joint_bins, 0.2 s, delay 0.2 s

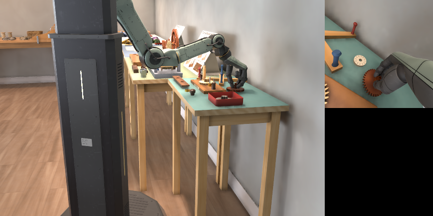R joints 54 23 83 -8 -70 13, 465 -534 836, 0 0 -100, 41 -91 0, 7, tips 19 42 148, 31 69 150, 8 67 150, -13 50 69. Torso joints 650. Base. Camera -1243 -601 1216, 92 25 -29, 26 -97 -1

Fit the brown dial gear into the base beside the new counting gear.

121 121 152 124 110 132 0 128 128 128 128 127 127 128 128 128 128 129 128 128 128 128 128
